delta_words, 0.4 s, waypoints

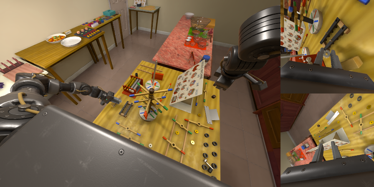R 393 340 304, 42 86 28, -60 49 -63, 26. L -181 689 414, 78 63 -3, -63 78 -8, 23. Base. Head 22 54. Camera 760, 0 81 59, 100 0 0

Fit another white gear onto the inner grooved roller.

R right 0 L right 35 away 80 tipaway 23 ccw 8 tipright 11 close 23 B500500500 E500500
